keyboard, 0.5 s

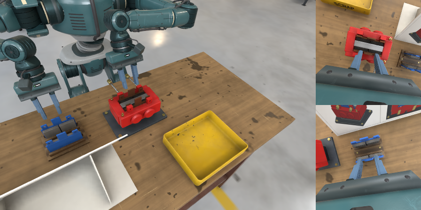R -313 501 394, 19 93 -30, -84 0 -54, 35. L -66 460 512, 19 94 -27, -83 1 -56, 34. Base. Camera 1480, 5 74 67, 100 -7 0

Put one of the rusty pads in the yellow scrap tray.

L> d1 f28 s2
